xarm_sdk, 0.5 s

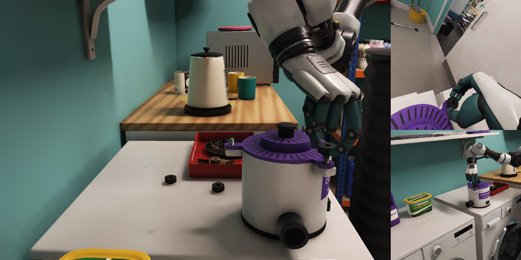R 601 -260 181, 0 0 -100, 54 84 0, 21, tips 15 27 124, 24 63 125, 6 63 125, -10 42 56, -22 41 51. Base. Camera 1133 -267 354, -89 -35 -28, -36 93 -3
arm.set_servo_cartesian([600.8, -259.5, 180.5, -179.9, -0.1, 147.3])
arm.set_gripper_position(185)
arm.move_thumb(15.5, 27.0, 123.8)
arm.move_index(24.0, 62.7, 125.1)
arm.move_middle(6.5, 62.9, 125.3)
arm.move_ring(-10.4, 42.4, 55.9)
arm.move_little(-21.9, 41.5, 51.1)
base.move(0.0, 0.0, 0.0)

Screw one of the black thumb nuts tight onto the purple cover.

arm.set_servo_cartesian([601.1, -259.5, 168.8, -180.0, 0.0, 147.3])
arm.set_gripper_position(56)
arm.move_thumb(16.8, 40.3, 120.3)
arm.move_index(22.8, 56.7, 123.2)
arm.move_middle(6.2, 56.2, 122.9)
arm.move_ring(-10.6, 42.6, 55.5)
arm.move_little(-21.2, 40.6, 52.0)
base.move(0.1, -0.1, 0.0)
